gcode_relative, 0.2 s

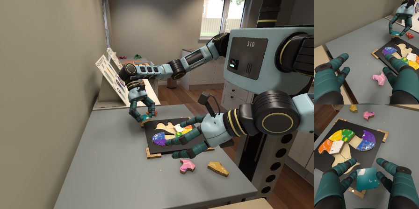R 512 -45 79, -30 54 -79, 91 42 -5, 43, tips 19 -30 131, 19 29 131, -19 30 131, -19 -30 131. L 447 246 158, 62 -53 -58, -65 -76 1, 80, tips 19 48 131, 19 -48 131, -19 -49 131, -19 48 131. Base. Camera 579 593 422, -17 -90 -41, -98 18 1

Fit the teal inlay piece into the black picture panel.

T1 G91 G1 X-27.3 Y23.4 Z0.4 A1.1 B0.0 C11.6 S43.0
T2 G91 G1 X-0.1 Y0.4 Z0.0 A0.0 B0.0 C0.0 S79.9
